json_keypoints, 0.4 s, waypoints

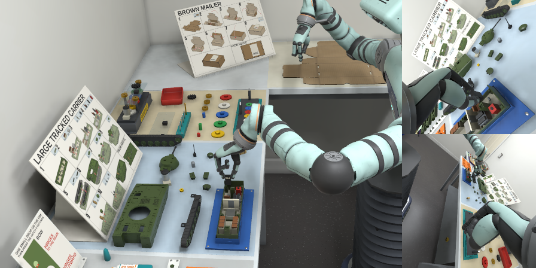R 390 -350 201, 0 0 -100, 53 85 0, 0, tips 17 37 68, 14 40 105, 5 36 63. L 601 203 92, 0 12 -99, -100 0 0, 6, tips 13 -26 105, 13 -49 106, 5 -38 53. Base. Camera 437 1327 919, 17 -84 -52, -99 -15 -9
{"right": {"points": [389.6, -350.3, 320.6, 384.4, -358.2, 200.6, 395.0, -341.2, 200.7], "thumb": [17.4, 37.3, 67.8], "index": [14.4, 40.2, 104.6], "middle": [5.2, 36.4, 62.6]}, "left": {"points": [600.3, 188.9, 210.7, 588.0, 203.1, 91.5, 613.6, 203.0, 91.6], "thumb": [13.0, -25.5, 104.7], "index": [13.1, -49.4, 105.6], "middle": [5.3, -38.0, 52.9]}, "base": [0.0, 0.0, 0.000]}

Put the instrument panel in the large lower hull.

{"right": {"points": [389.6, -350.3, 320.6, 384.5, -358.3, 200.5, 395.1, -341.3, 200.6], "thumb": [17.3, 37.5, 67.9], "index": [14.1, 40.0, 104.2], "middle": [5.1, 36.4, 62.5]}, "left": {"points": [605.1, 193.4, 186.1, 593.7, 206.1, 66.9, 613.7, 206.1, 66.6], "thumb": [14.0, -34.5, 102.5], "index": [14.3, -41.0, 102.6], "middle": [5.3, -38.0, 52.7]}, "base": [-0.1, 0.0, 0.001]}
